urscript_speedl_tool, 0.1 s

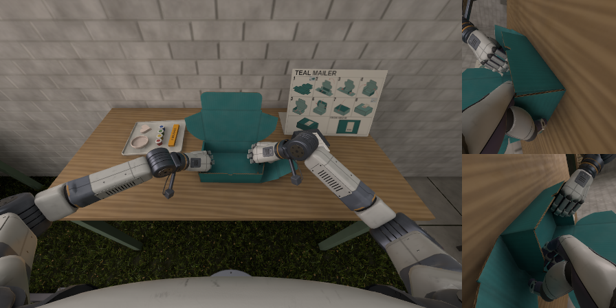R 124 545 428, 7 85 52, -100 7 2, 30, tips 14 24 124, 21 69 125, 4 69 125, -12 69 121, -28 72 110. L -117 563 420, -4 75 66, -100 -6 0, 4, tips 14 -37 123, 22 -56 124, 5 -56 124, -13 -56 121, -27 -61 109. Base. Head 0 50. Camera 1365, 0 76 65, 100 0 0

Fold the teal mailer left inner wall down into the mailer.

speedl(in_tool([0.017, 0.039, -0.016, 0.00, 0.00, 0.00]), a=5) # right
rq_move(175) # right
set_thumb([0.000, 0.000, 0.000]) # right
set_index([0.000, 0.000, 0.000]) # right
set_middle([0.000, 0.000, 0.000]) # right
set_ring([0.000, 0.000, 0.000]) # right
set_little([0.000, 0.000, 0.000]) # right
speedl(in_tool([0.000, 0.000, 0.000, 0.00, 0.00, 0.00]), a=5) # left
rq_move(255) # left
set_thumb([0.000, 0.000, 0.000]) # left
set_index([0.000, 0.000, 0.000]) # left
set_middle([0.000, 0.000, 0.000]) # left
set_ring([0.000, 0.000, 0.000]) # left
set_little([0.000, 0.000, 0.000]) # left
set_base([0.000, 0.000, 0.00])
set_head([0.00, 0.00])
